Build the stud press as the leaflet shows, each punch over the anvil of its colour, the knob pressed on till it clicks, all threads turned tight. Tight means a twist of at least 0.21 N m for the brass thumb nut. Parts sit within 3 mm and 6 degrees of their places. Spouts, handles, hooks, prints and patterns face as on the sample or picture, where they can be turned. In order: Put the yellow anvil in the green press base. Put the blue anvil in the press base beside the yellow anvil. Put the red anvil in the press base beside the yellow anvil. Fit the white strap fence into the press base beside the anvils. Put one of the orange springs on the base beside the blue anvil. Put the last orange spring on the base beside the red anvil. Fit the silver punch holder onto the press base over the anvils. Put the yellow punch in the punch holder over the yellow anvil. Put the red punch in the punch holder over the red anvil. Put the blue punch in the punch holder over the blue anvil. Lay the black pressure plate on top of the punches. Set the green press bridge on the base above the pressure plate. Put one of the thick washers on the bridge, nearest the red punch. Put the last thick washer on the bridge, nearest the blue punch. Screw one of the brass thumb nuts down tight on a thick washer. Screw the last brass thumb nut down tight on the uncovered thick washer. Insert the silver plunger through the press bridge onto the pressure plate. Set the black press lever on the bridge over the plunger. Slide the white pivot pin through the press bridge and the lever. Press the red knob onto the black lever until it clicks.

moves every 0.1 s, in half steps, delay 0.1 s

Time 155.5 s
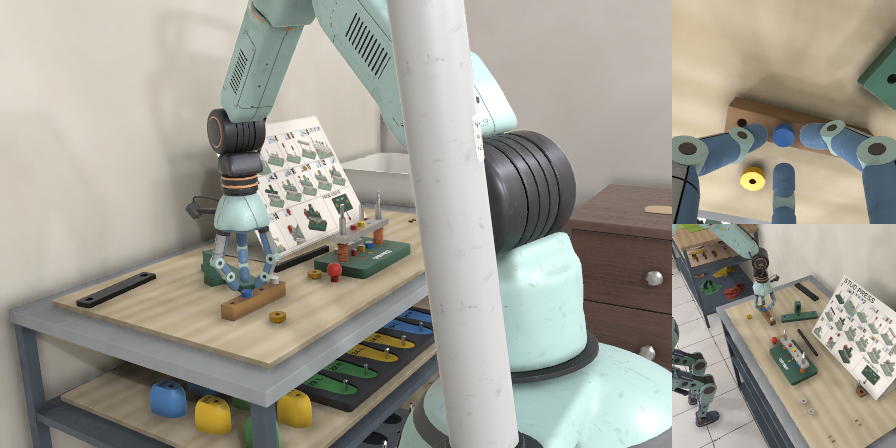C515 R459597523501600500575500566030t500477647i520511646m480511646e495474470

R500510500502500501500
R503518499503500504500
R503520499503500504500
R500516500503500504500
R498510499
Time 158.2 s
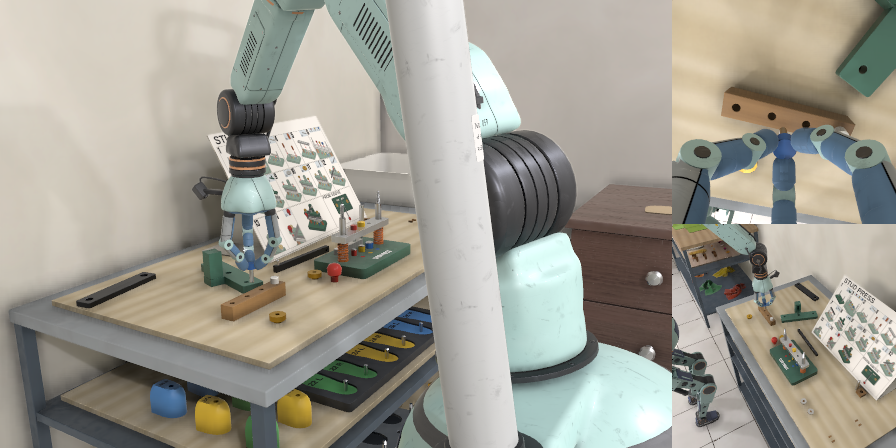C515 R465585530497600502575501566013t500486646i513507646m487507646e501469468

R553438568500506500500
R554438570500506500500
R556442571501506498500
R557444572503506499500
R556448574502506501500
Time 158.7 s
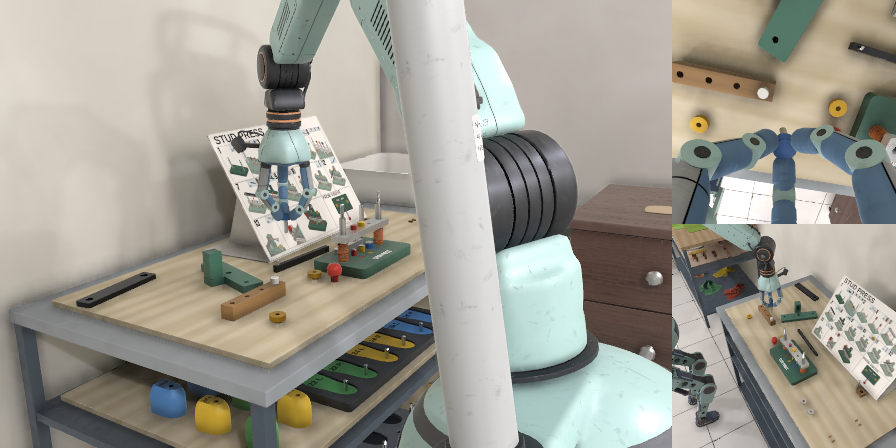C515 R480569549497600503579501561013t500486646i513507646m487507646e509468472

R559450578502506501500
R561456578503506499500
R561462578503506499500
R564468582503506499500
R565476583503506499500
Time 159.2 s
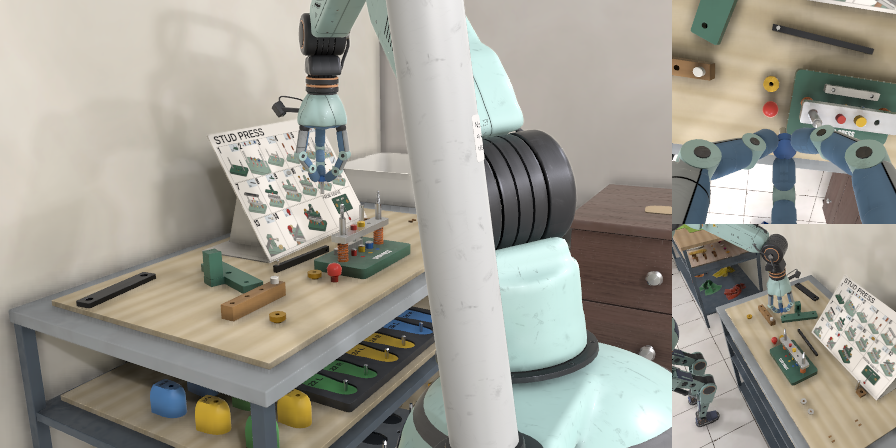C515 R496559569497600504582500557013t500486646i513507646m487507646e516475483

R564492585503506499500
R563510584502504501500
R560538576504504502500
R550562564504504500500
R534580544503504499500
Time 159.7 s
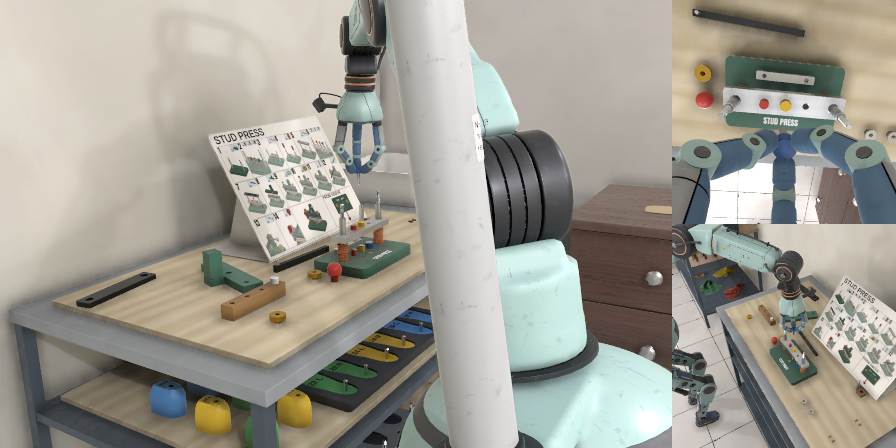C515 R514567590497600506585499553013t500486646i513507646m487507646e524493499

R519588528503504499500m515493492
R509576514
R503550504
R500526500
hold
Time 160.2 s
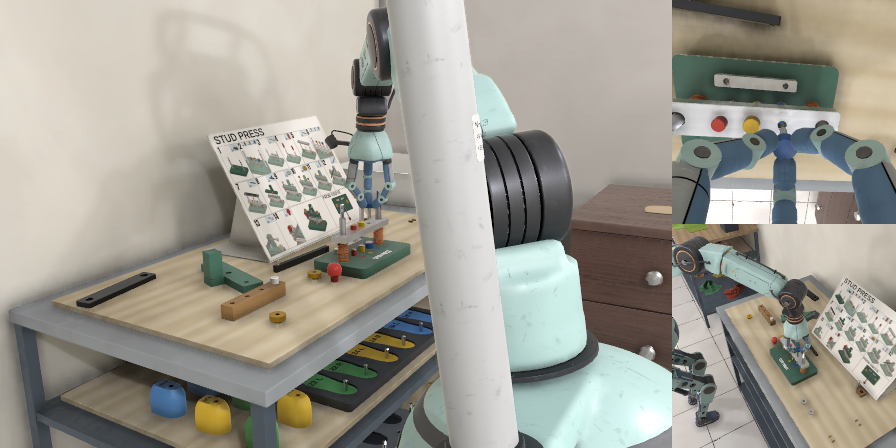C515 R516582593497600507585499552013t500486646i513507646m488508646e525501503

hold
hold
hold
R498504499503500499500
R498510499
R498512499501500498500
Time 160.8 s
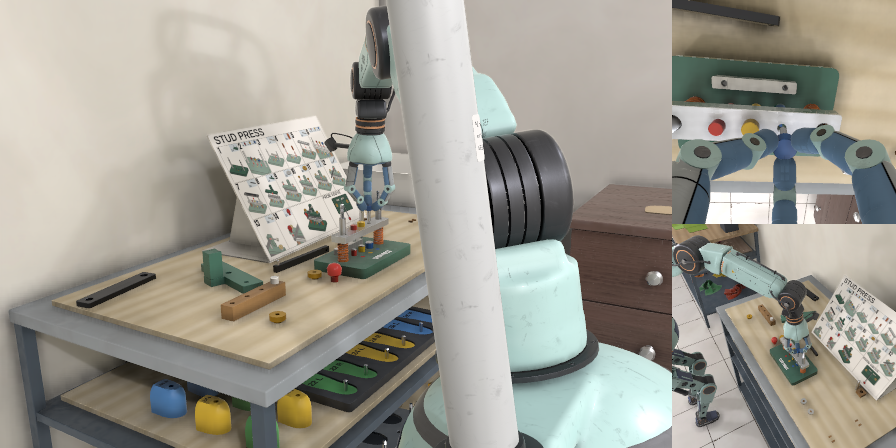C515 R515583593498600508585498552013t500486646i513507646m488508646e524500503

R500514500
R500518500
R500522500
R500522500
R500516500
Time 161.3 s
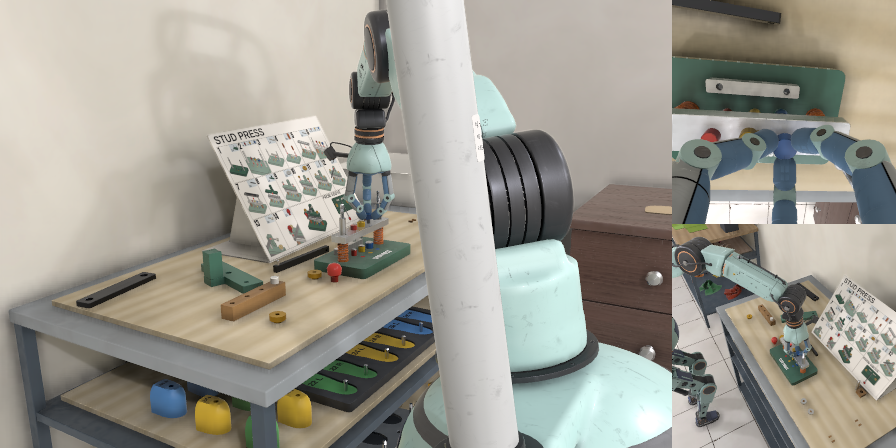C515 R515588593498600508585497552013t500486646i513507646m488508646e524502503

hold
R500502500
hold
Ri483492490m514491491
Rt500509496i487494493m511493494
Rt500503499i496498498m504498498
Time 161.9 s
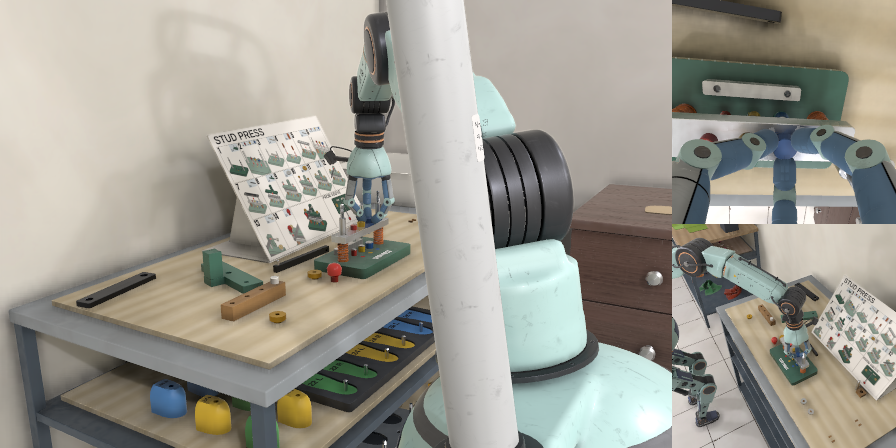C515 R515589593498600508585497552013t500486646i513508646m487507646e524502504

Rt500499500i501500500m499501500
Rt500497500i503501500m498502500
hold
hold
hold
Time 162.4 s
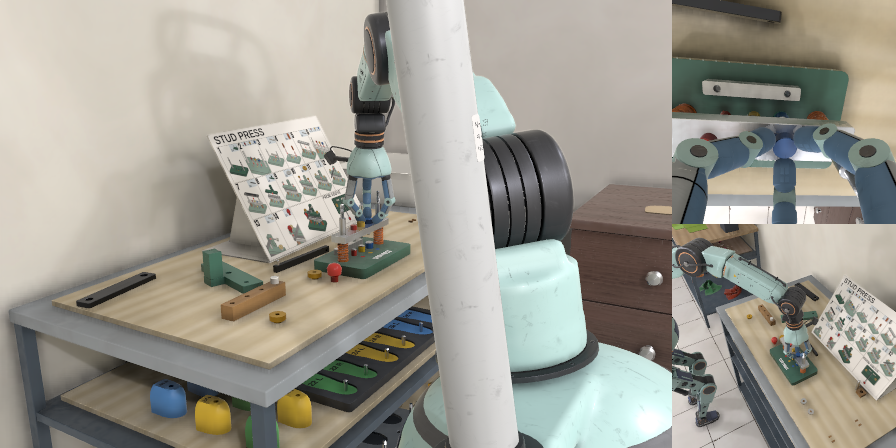C515 R515589593498600508585497552019t500483646i516509646m485509646e524502504

hold
hold
R500484500
R500466500
R500446500t500499500
R500432500m499500500
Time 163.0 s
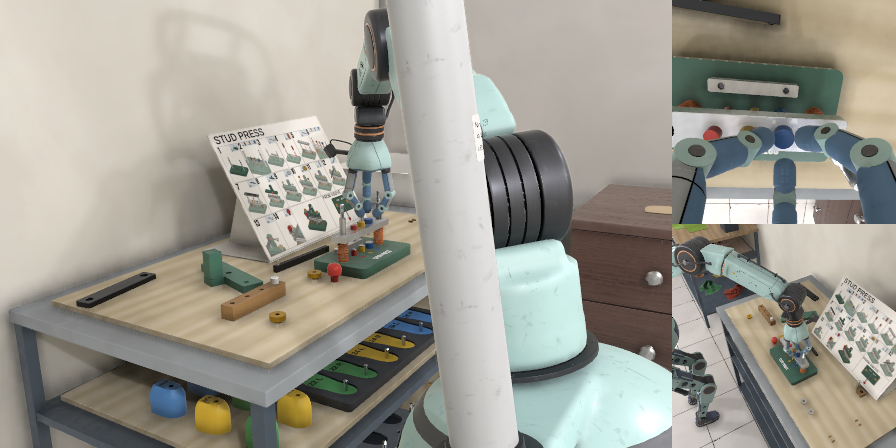C515 R515582593498600509585497552020t500483646i516509646m485509646e524500502

R500424500t500498500i500501500
R501422498
R501438498
R500458500
R499480502
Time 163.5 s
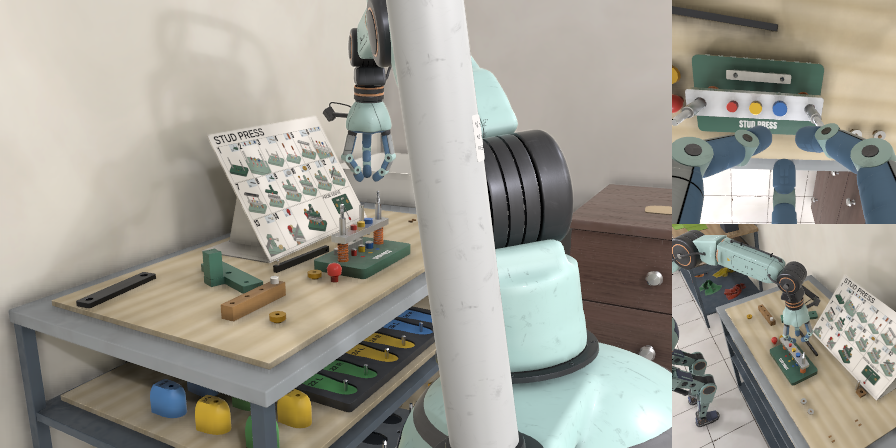C515 R515564593498600509585497552022t500481646i516510646m484509646e525496501

R500494500i501500500
hold
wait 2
B500502500
B500505500
B500509500
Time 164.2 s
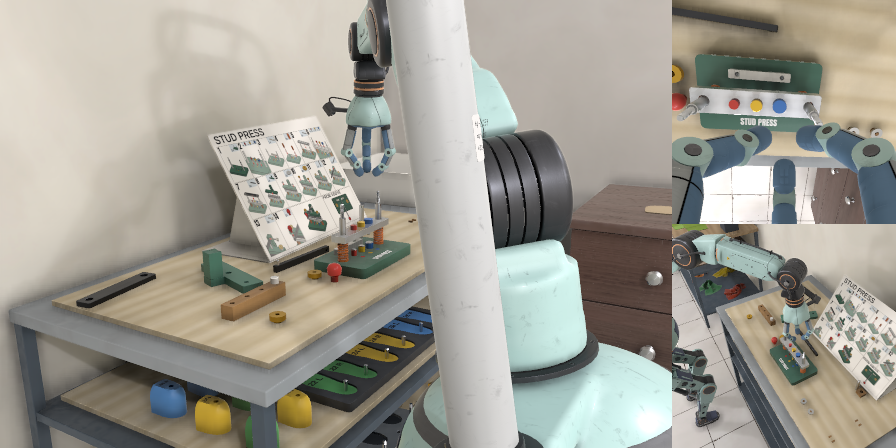C515 R515564592498600508585497552022t500481646i517510646m484509646e524496500

B500514500
B499518500
B499521500
B500524500
B500526500
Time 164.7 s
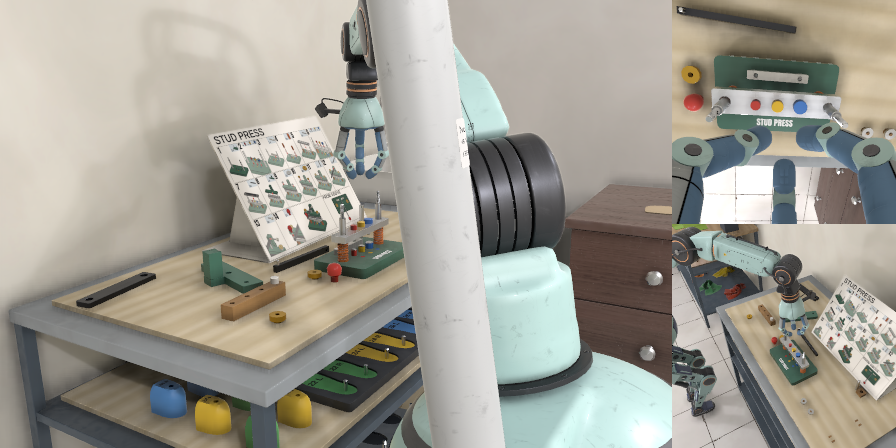C515 R510564585498600508585497552022t500481646i517510646m484509646e519496491

B499529500
B499532500
B499534500
B499536499
B500536499
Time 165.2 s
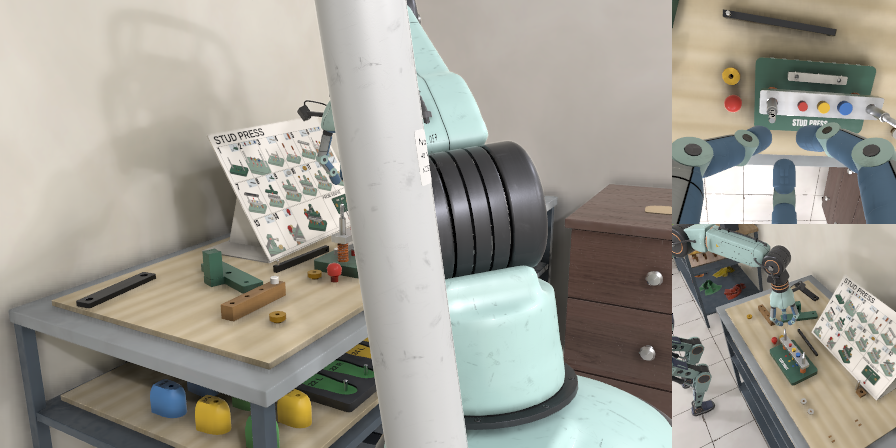C515 R500564568498600508585497552022t500481646i517510646m484509646e509496476

B500537500
B499538500
B499537500
B499538500
B499537500
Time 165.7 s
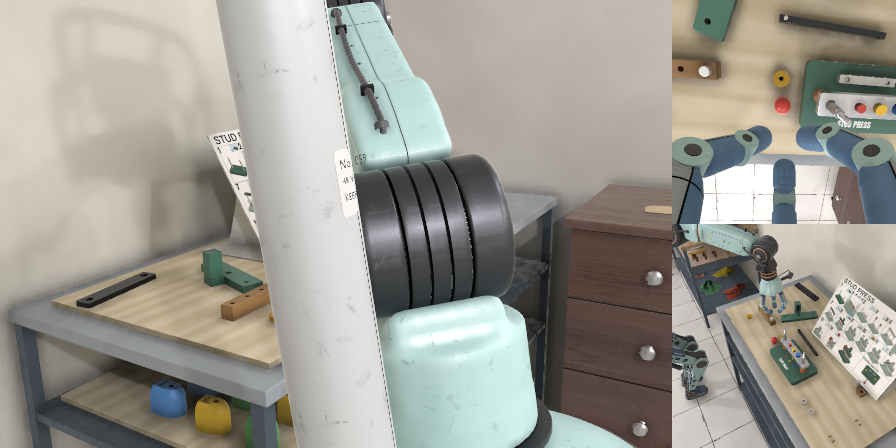C515 R489564551498600508585497552022t500481646i517510646m484509646e498496459

B499536500
B499534500
B500533500
B500530500
B499527500
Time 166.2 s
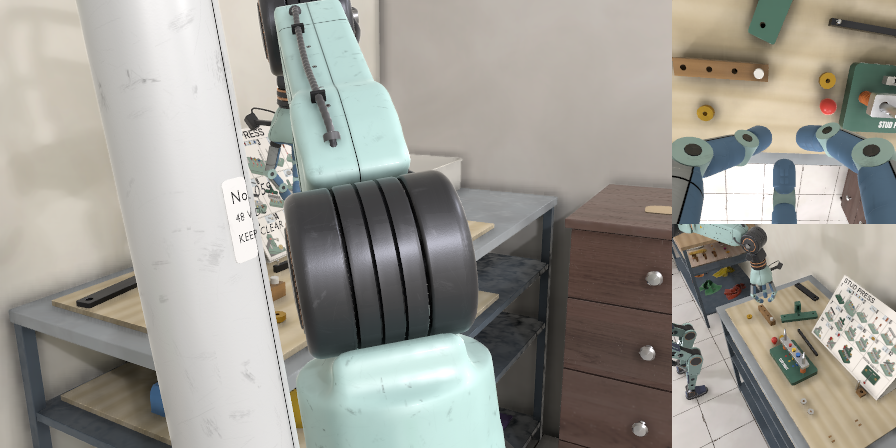C515 R480564537498600509585497552022t500481646i517510646m484509646e488496443

B499524499
B500521499
R499500502 B500518500
B500514500
B500510500
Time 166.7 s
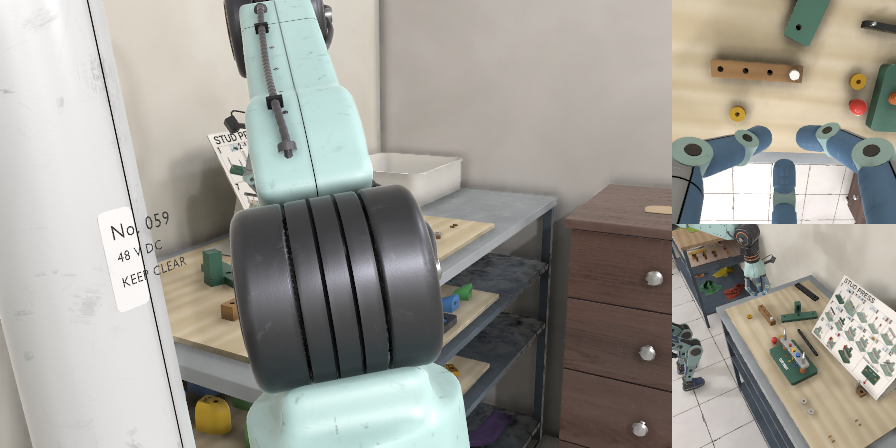C515 R473564527498600509586497552022t500481646i517510646m484509646e483496434

B499506500
B500503500
B506501500
B516500500
B528500501
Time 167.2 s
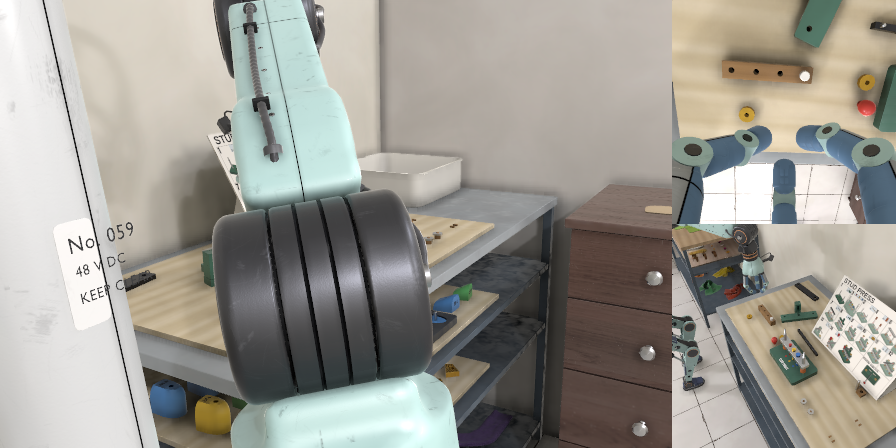C515 R472563525498600509586497552022t500481646i517510646m484509646e479496434

B540500501
B549500500
B557500500
B561500501
B563500501
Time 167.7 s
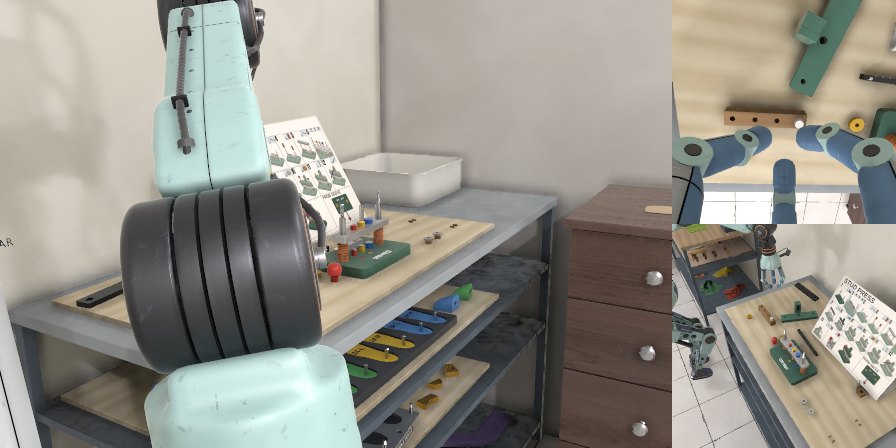C515 R447564542498600509585497552022t500481646i517510646m484509646e456496449

B563500500
B561500500
B556500501
B549500501
B539500500
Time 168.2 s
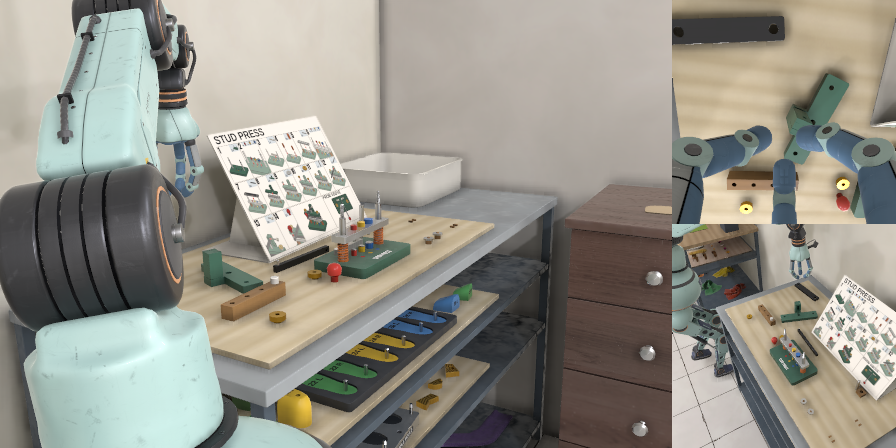C515 R421564558498600508585497552022t500481646i517510646m484509646e429496467

B529500500
B518500500
hold
hold
hold
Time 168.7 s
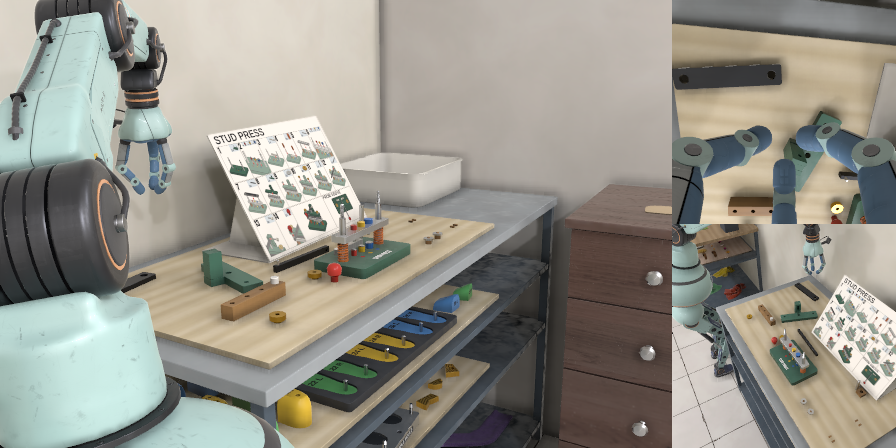C515 R412564564498600508585497552022t500481646i517510646m484509646e422496472

hold
hold
hold
hold
R488512494
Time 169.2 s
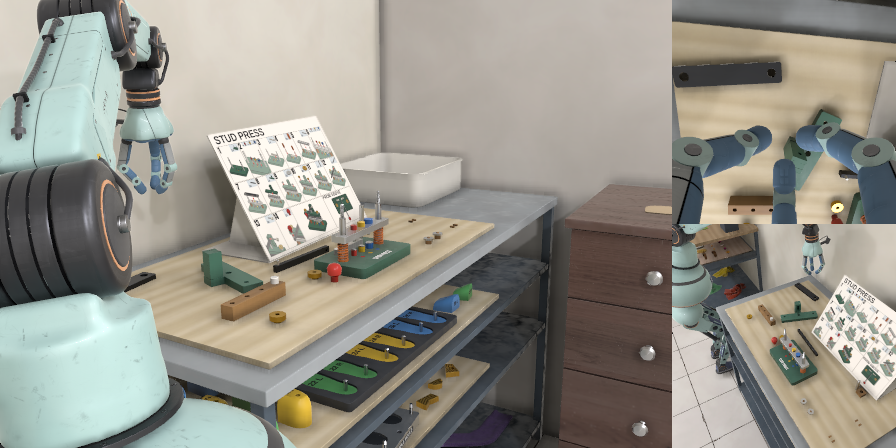C515 R413564564498600508585497552022t500481646i517510646m484509646e422496472

R475526487498500499500
R467546481
R462564478496498500500
R457574478494498499500
R457578478494498499500
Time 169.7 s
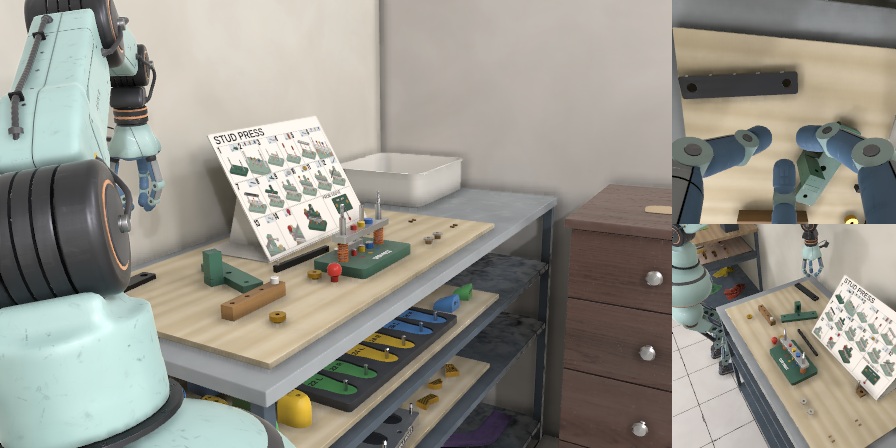C515 R404575559498600506585498553022t500481646i517510646m484509646e417497471

R457580478494498499500
R459580479495498497500
R463576481495498497500
R469570482
R479554489
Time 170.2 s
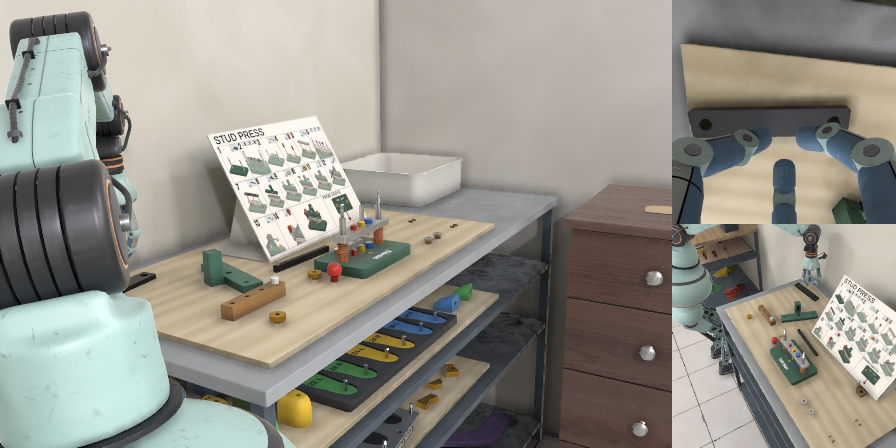C515 R393599553501600500584499555022t500481646i517510646m484509646e410505473

R488536494500498500500
R495518497
hold
hold
R500500500
